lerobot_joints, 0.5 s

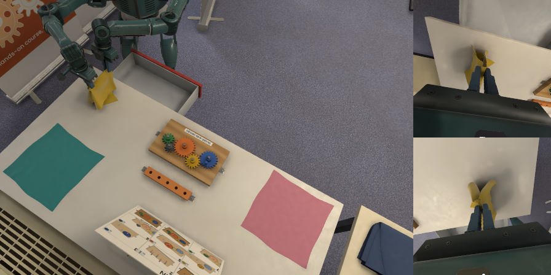R joints 102 26 -90 58 -83 100 68, 588 -196 946, 0 1 -100, -56 -83 -1, 6. L joints 98 -8 -77 63 -95 94 -143, 496 -127 949, 16 -12 -98, 55 83 -1, 10. Torso joints 261. Base. Camera 1345 231 1955, -42 8 -90, 6 100 6
{"right_j1.pos": 102.2, "right_j2.pos": 25.5, "right_j3.pos": -89.8, "right_j4.pos": 58.5, "right_j5.pos": -82.8, "right_j6.pos": 100.2, "right_j7.pos": 67.6, "right_grip.pos": 5, "left_j1.pos": 97.7, "left_j2.pos": -7.9, "left_j3.pos": -77.4, "left_j4.pos": 62.6, "left_j5.pos": -95.3, "left_j6.pos": 94.2, "left_j7.pos": -143.1, "left_grip.pos": 9, "t1.pos": 261.2, "forward.pos": 0.0, "left.pos": 0.0, "turn_left.pos": 0.0}

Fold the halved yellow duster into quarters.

{"right_j1.pos": 103.4, "right_j2.pos": 25.0, "right_j3.pos": -89.4, "right_j4.pos": 57.3, "right_j5.pos": -82.5, "right_j6.pos": 101.6, "right_j7.pos": 67.1, "right_grip.pos": 4, "left_j1.pos": 99.0, "left_j2.pos": -8.3, "left_j3.pos": -76.7, "left_j4.pos": 61.5, "left_j5.pos": -94.5, "left_j6.pos": 95.2, "left_j7.pos": -143.6, "left_grip.pos": 5, "t1.pos": 261.2, "forward.pos": 0.3, "left.pos": 0.1, "turn_left.pos": 0.0}
